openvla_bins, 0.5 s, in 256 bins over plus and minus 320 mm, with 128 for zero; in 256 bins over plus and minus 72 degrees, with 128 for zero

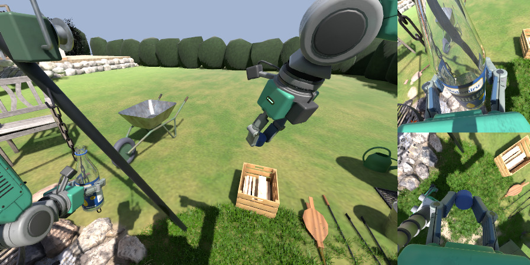R 137 12 362, -15 67 73, 92 -19 35, 31. L -363 166 542, -2 -11 99, 100 8 3, 64. Base. Head 0 27. Camera 567, 0 -89 -46

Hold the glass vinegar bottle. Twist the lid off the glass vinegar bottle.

122 126 131 126 110 118 47 75 140 122 125 103 120 119 128 128 128 128 128
